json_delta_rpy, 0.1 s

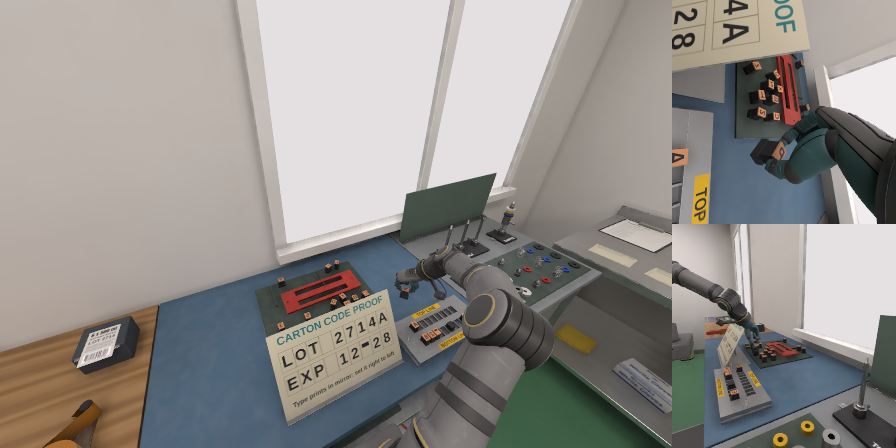R 445 -350 132, 16 -24 -96, 75 66 -4, 9, tips 13 24 104, 14 53 105, 6 38 52. Base. Head -26 31. Camera 20 117 743, 77 -38 -52, -45 -90 0

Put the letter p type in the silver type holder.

{"arm": {"position": {"x": -19.8, "y": -18.4, "z": -7.1}, "rotation": {"roll": -0.2, "pitch": -0.4, "yaw": -6.6}, "grip": 0.00}}
